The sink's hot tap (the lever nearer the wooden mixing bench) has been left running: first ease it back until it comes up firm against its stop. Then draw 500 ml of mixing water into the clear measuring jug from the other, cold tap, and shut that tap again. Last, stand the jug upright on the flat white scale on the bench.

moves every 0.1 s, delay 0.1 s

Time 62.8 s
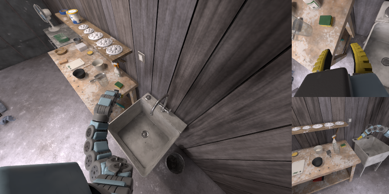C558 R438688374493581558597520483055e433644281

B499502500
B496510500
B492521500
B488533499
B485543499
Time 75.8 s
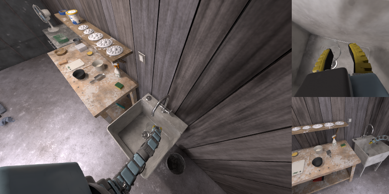C558 R533753316520581555597492476047e485687237

R505479499497485490500
R504479499497485490500
R504481498496485491497
R505479500497484491500
R505479500497484490497
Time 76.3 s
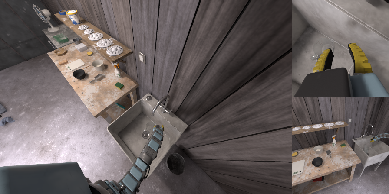C558 R536741316520581555596473505045e493684231

R504480498496485490500
R505479499496485490500
R506478501497485490500
R505480500497485491500
R505481500497485491500
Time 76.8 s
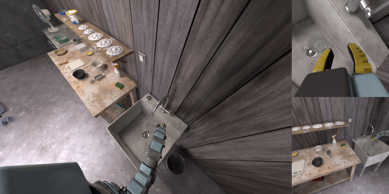C558 R539730315520581555584457533044e504678226

R506481501497485490497
R506481503496485490500
R506482503496485491500
R506483504497486491500
R507484503497486491497
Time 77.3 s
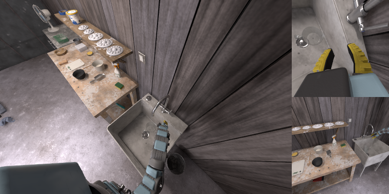C558 R542719316519581556562446557042e515670225

R510480507497488491500
R514473511497492493500
R518469520497497495500
R523467528497500495500
R524469534498500496500
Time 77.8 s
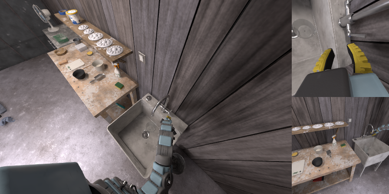C558 R552703327524581553546442568040e526661234

R524474533498501496497
R519479527498501496500
R513486518
R508493509499501499500
R503497504
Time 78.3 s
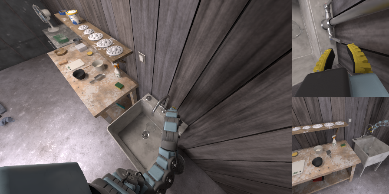C558 R560695337527582551544443569038e533655249

hold
hold
hold
hold
R501505505498500502500
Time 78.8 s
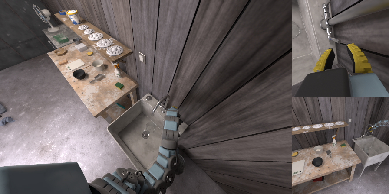C558 R560695338527582551545443569038e533655249

R503511509496500504500
R505514513493500506500
R505519513492500508500
R502519512494500506500
R500518507496500503500
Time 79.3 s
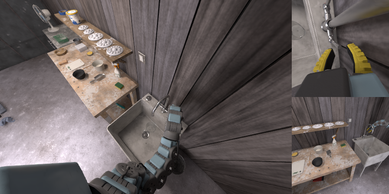C558 R562704345517589542550455574038e535654262

R500518503
R501516501499501500500
R500510499
hold
hold
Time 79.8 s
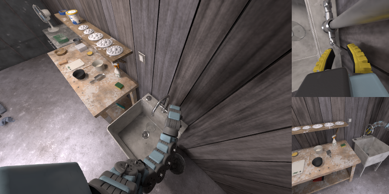C558 R562709345517590541551457575038e534656265

R500500500500500500462
hold
hold
hold
hold
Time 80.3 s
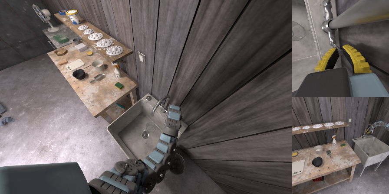C558 R562709346517590540550457575009e534656265

hold
hold
hold
R494504494503500497500
R489505488505500495500
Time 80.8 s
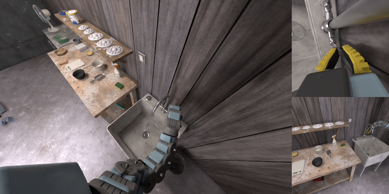C558 R561709344520588543549453573008e533657263

R483509482507500493500
R483513483508500492500
R480517483509499492500
R482520485509500492500
R485519488507500494500
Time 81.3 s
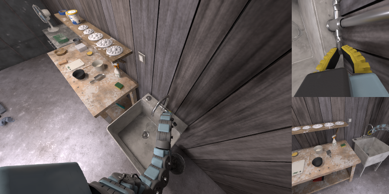C558 R553714336532577555541436566005e524666244

R490516492505500496500
R494509496503500498500
R496505498
hold
hold
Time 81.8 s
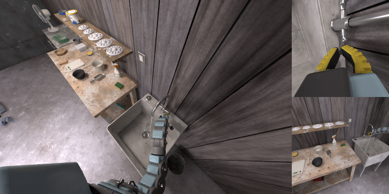C558 R551718334536572559537431562005e520670239

hold
hold
hold
hold
hold
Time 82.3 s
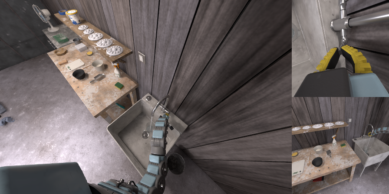C558 R551718334536572559537431562005e520670239

hold
hold
hold
hold
hold
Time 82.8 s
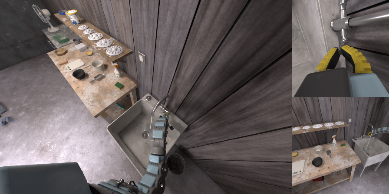C558 R551718334536572559537431562005e520670239

hold
hold
hold
hold
hold
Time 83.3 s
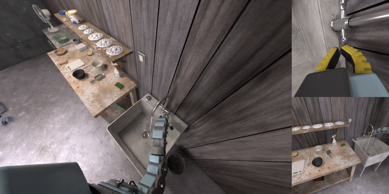C558 R551718334536572559537431562005e520670239

hold
hold
hold
hold
hold
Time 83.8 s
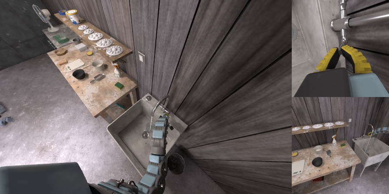C558 R551718334536572559537431562005e520670239

hold
hold
hold
hold
hold
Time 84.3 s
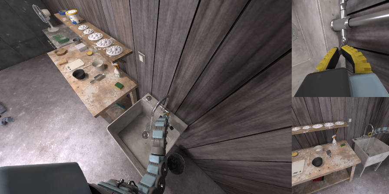C558 R551718334536572559537431562005e520670239

hold
hold
hold
hold
hold
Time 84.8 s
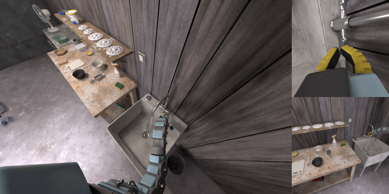C558 R551718334536572559537431562005e520670239

hold
hold
hold
hold
hold
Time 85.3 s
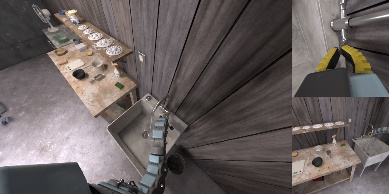C558 R551718334536572559537431562005e520670239

hold
hold
hold
hold
hold
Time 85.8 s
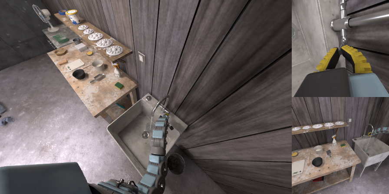C558 R551718334536572559537431562005e520670239

hold
hold
hold
hold
hold
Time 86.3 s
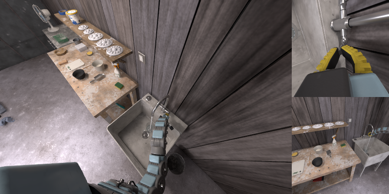C558 R551718334536572559537431562005e520670239

hold
hold
hold
hold
hold
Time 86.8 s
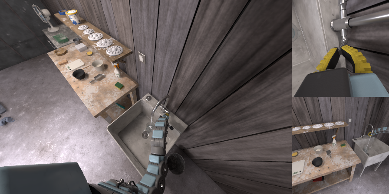C558 R551718334536572559537431562005e520670239

hold
hold
hold
hold
hold
